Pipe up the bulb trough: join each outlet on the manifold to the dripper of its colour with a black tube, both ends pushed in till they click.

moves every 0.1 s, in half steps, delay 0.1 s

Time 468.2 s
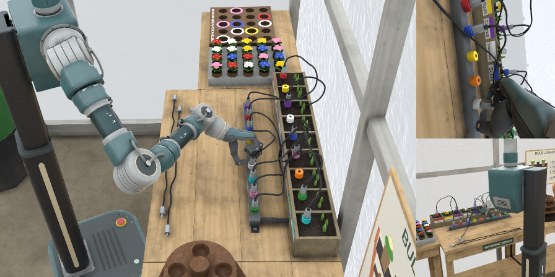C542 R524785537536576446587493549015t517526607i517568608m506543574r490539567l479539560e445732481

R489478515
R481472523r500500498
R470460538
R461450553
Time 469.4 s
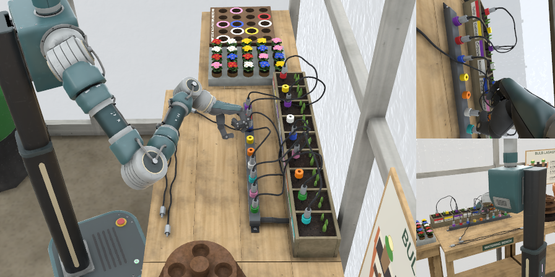C542 R514770551536576446587493549015t517526606i517567608m506544574r490540567l478539560e448736488

R479466522527492533500
R476454527532490539500
R474454529533492541500
R471454534530496540500
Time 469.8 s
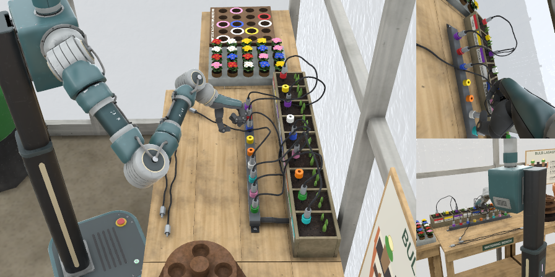C542 R511765555523589460586502552015t517526606i517567608m506544574r490540567l478539560e450732486

R468454537530500538500
R462456540527506537500
R457460543527510535500
R451466551524512529500
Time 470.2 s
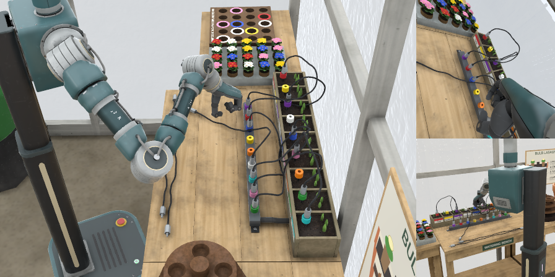C542 R504756563496598480584514553015t517526606i517567608m506544574r490540567l478539560e454731488

R444476559523516525500
R437490571524522523500
R431504579525526519500
R423520583526528512500
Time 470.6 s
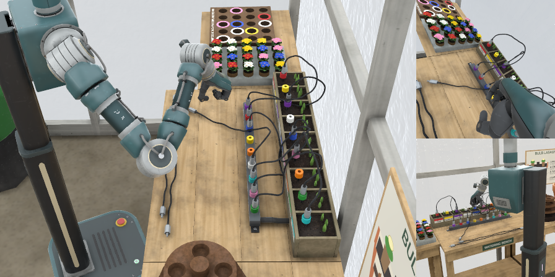C542 R494751574478598497586520548015t517526606i517567608m506544574r490540567l478539560e455737497

R422534585525530508500
R422554585524534504500
R427574580522536499500
R433590572518532489500
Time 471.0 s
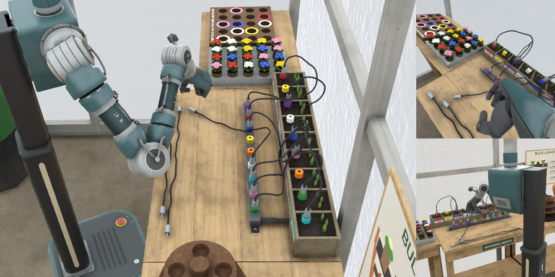C542 R478756593472594520592521533015t517526606i517567608m506544574r490540567l478539560e446749508

R443598563512530483500
R453602553507528478500
R462596540502524475500e422530517
R477560522500514482500e455516509
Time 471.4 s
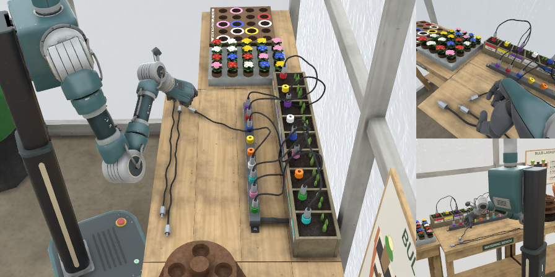C542 R465778609489592537599508510015t517526606i517567608m506544574r490540567l478539560e426760513

R492522508500506492500e484504502
hold
hold
hold
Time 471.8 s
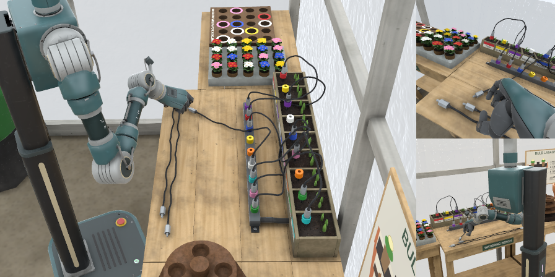C542 R462785612499593537600500503015t517526606i517567608m506544574r490540567l478539560e420762514

hold
R507470502500478500500
R515442502500456500500
R521430503500444500500
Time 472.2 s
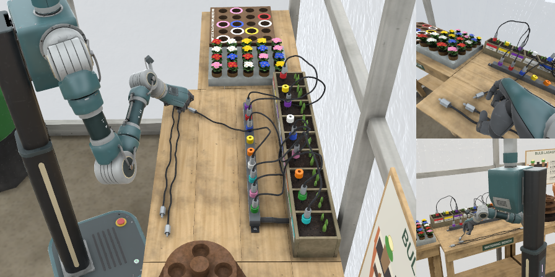C542 R463782612495593537599500513015t517526606i517567608m506544574r490540567l478539560e422762514

R522438505500444500500
R526452506500444500500
R533470508500444500500
R541494508500444500500
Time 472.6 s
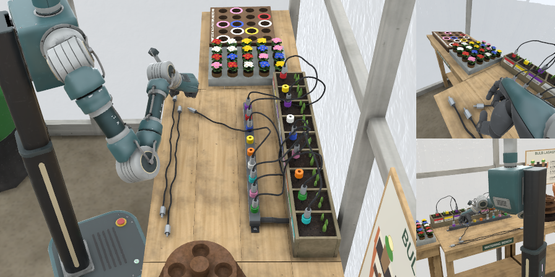C542 R468771613481593531586501551015t517526606i517567608m506544574r490540567l478539560e440753508

R547516509502448500500e562450483
R545536507502460500500
R538550505502474500500
R526562506500486500500
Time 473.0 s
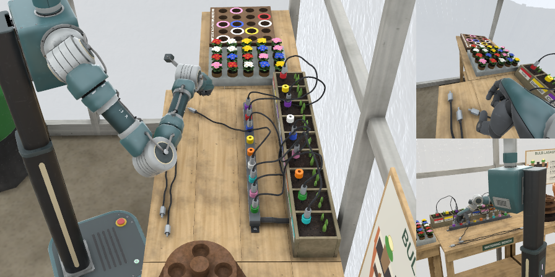C542 R478775614471593524564500576015t517526606i517567608m506544574r490540567l478539560e453744505

R516564504
R507542502
hold
hold
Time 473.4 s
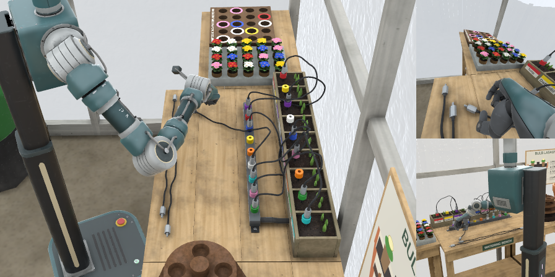C542 R481785614470593523561500579015t517526606i517567608m506544574r490540567l478539560e453744507

hold
R488518509
R477538516500502500500
R470546520
R473544517
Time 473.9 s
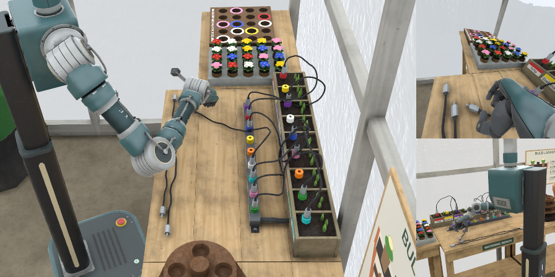C542 R480788615470593523561501579015t517526606i517567608m506544574r490540567l478539560e451746508

R484538510
R495532503
R498526500
R499522502
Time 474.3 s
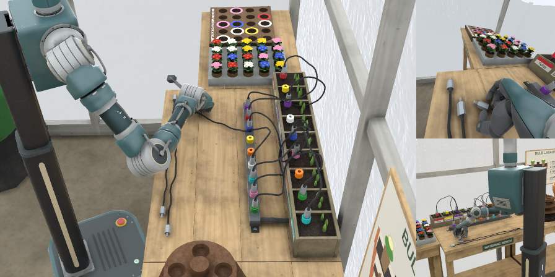C542 R476797618470593523562500579015t517526606i517567608m506544574r490540567l478539560e448749510

R499512502
R498506500
hold
hold
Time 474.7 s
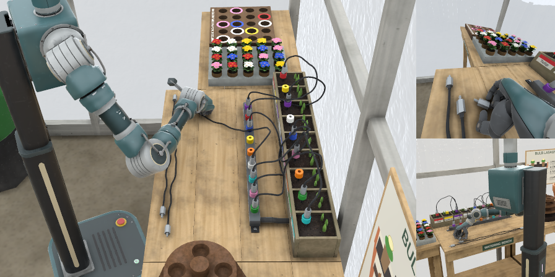C542 R476800618470593523562500578014t518526606i517567607m506544574r490540567l478539560e447750511

Rt500505500i501495500
R498504500
hold
R496502501500498498500i500496501
Rt499502501i500496501
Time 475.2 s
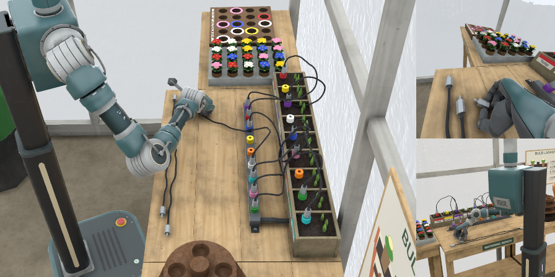C542 R476800618470593523562500578009t518530606i518563607m506544574r490540567l478539560e447750511

R496502501500498500500i500496501
Rt499503500i500495500
R498500499500498500500t500499500i500499500
R498490499t500507497i501493496m500500498r500500498l501500499
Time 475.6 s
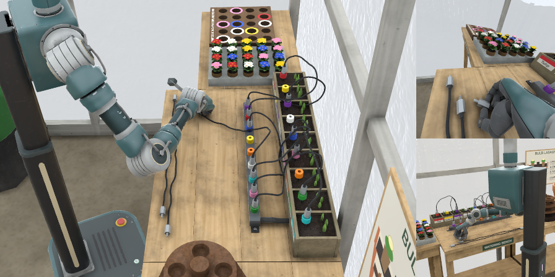C542 R476800618470593523561500579005t518531606i518559608m506544574r490540567l478539560e448750511

R498476499t502514493i503487492m500500497r500500497l501500497
R505456495t502517491i503485490m500500497
R513444486t502511494i502490494m500500497r500500497l501500497
R519438483t501508497i500492497m500500497r500500497l501500498
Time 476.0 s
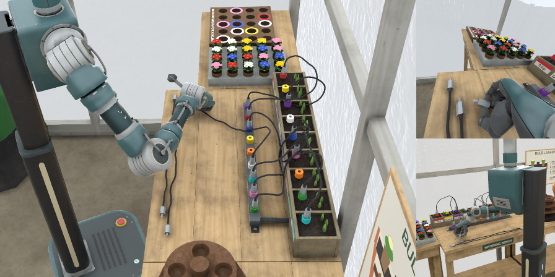C542 R477794617470593523561500580002t518534605i520557607m506544571r490540564l479539557e449748509

R517442486m500500497l500500498
R508464492m500500497r500500497l500500498
Ri501491495m500500497l500500498
Rm500500497r500501497l500501498
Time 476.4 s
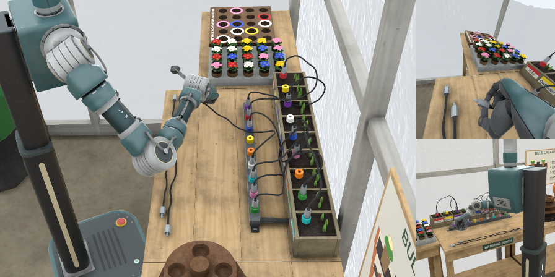C542 R480784614470593523561500580002t518534606i519558608m507544568r490540561l479540554e452744506

R498498500
Rm500500497r500501497l500501498
R503490495497500495500
R516458473486498477500
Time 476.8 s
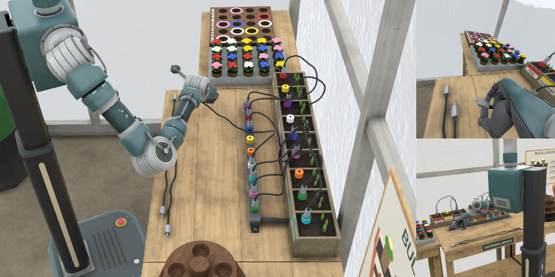C542 R480784614470593522561500580002t518534606i518558608m507544564r490541558l478541552e452744506

R529424450475496459500m500501499r500501499l500501499
R534408436471496449500t501509495i502490495
R538410435468496446500t501511494i502489494
R545418440468496446500t502513492i503487492r500501499
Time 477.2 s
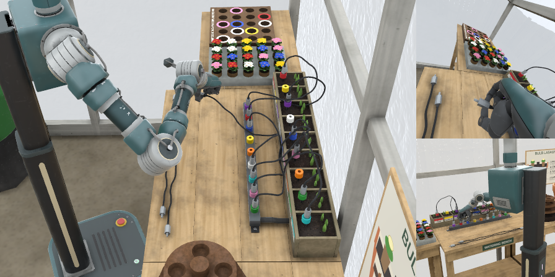C542 R488769603499600506558496581002t518534606i518558608m507545563r490541557l478542551e457738502

R557430445469496448500t502515491i503485491
R572450447469496448500t502517491i504484490r500502499
R587468452469496448500t501515492i503485491
R598484455469496448500t501511495i502489494m500501499
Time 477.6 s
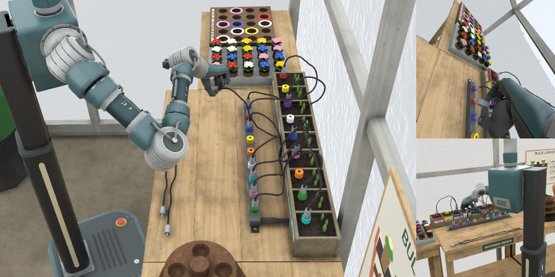C542 R503756590536592485553493584002t518534606i518557607m507545563r490543556l478542551e463729497

R605490458469496448500t501508496i502491495e509476485
R605494458471496447500t501511495i502489494e505482486
R605494458470496446500t502513493i503487493e502488489
R600498461470496446500t502515492i503485491m500500501
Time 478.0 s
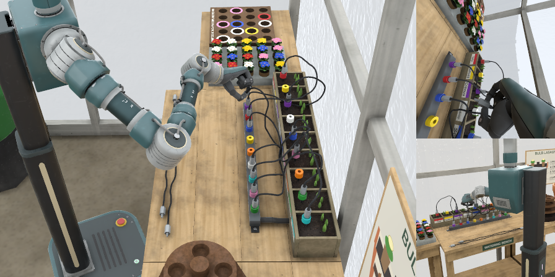C542 R524753582564571470549493587003t518534606i518558608m507546562r490543556l478542551e464724495

R595500467471496449500t502517491i504484490
R582506474479498464500t502518489i504482488
R570512483488498478500
R559516490495498489500
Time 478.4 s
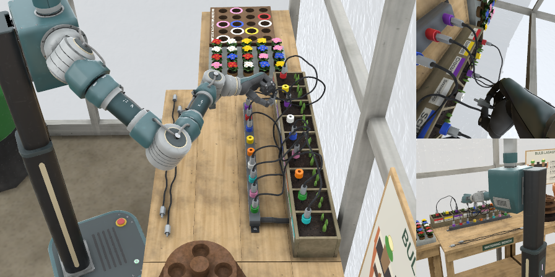C542 R547752573584537460544496590002t518534606i518557607m506546563r490543556l478542551e464725495

R550520496
R545520499t502514493i503486492m500500499
R537520501t501509496i502490495r499500499l500501499
R521512501t501507497i502492496
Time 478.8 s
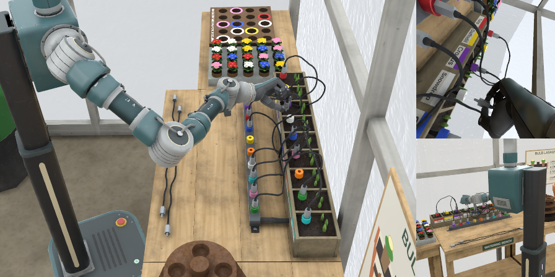C542 R558757572585534461543496590002t518534606i518557608m507546562r490543556l478542551e466726499

hold
Rt501508496i501491495l501499501
hold
R498500499500500498500
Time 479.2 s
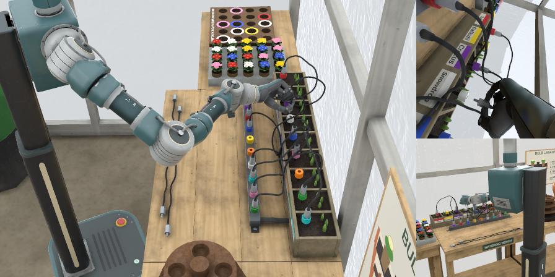C542 R560758572585534461543495590003t518534606i519558608m507546562r489543555l478542550e466727500

R502506500500502492500
R504512499499502488500
R500516500499500488500
R498512500500500492500
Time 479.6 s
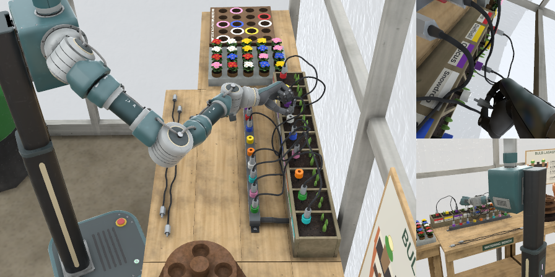C542 R561760572587529460544493590003t518534606i518558608m507546562r489543555l478542551e465729501

R498510500e501502504
R498506500500500498500
R498506500
R498506500
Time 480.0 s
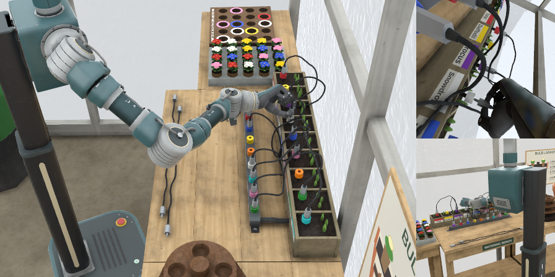C542 R561762572588526460543492590003t518534606i518558608m507546562r489543555l478542551e465730502

R498506500
R498508500
Rt501510494i502489494m500500501r500500501
Rt502512493i503488493
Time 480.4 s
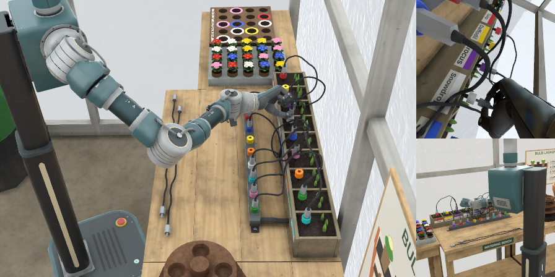C542 R561763572588526460543492590003t518534606i518558608m507546562r489543555l478542551e464730502

Rt502514493i503486492
Rt502515492i502484490
Rt502517490i498482488
hold
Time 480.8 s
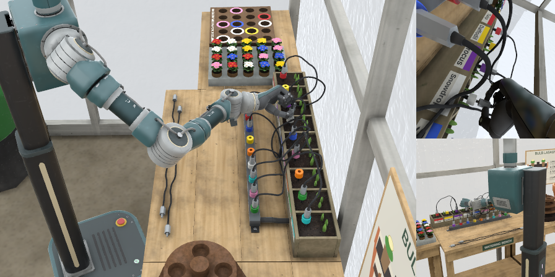C542 R561763572588526460543492590002t517535605i520558608m506546563r490543556l478542551e464731503

R496502499500500502500t504517491i503483489
R496502501503500514500t504515492i503483490
R496502501507498527500
R496502501511498534500t504514493i503485491
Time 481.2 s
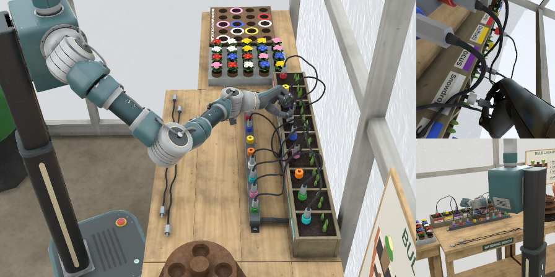C542 R561763572586533461544493590002t517535605i518558608m506546563r490543556l478542551e465730502

R494504501511498536500
R493504504511498536500
R493504504511496536500
R491504504511496538500
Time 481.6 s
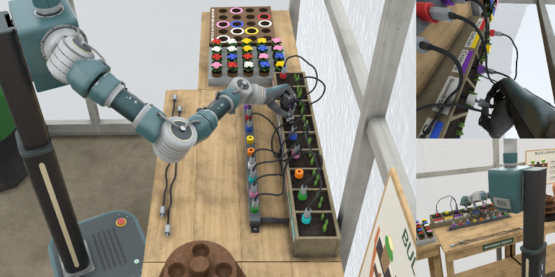C542 R561764572575556465544497590002t517534606i518558608m506546563r490543556l478542551e468723500

R489506505511498538500
R489506505510498531500t502515491i504483490
R490510502507498521500
R490512502505498511500
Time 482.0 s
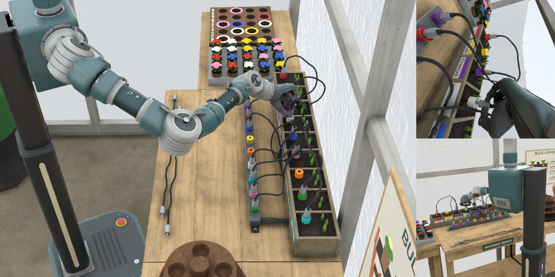C542 R560765572561574471544500590003t518534606i518558609m506546563r490543556l478542551e472716500

R490516500
R490518500
R490520500499500502500
hold
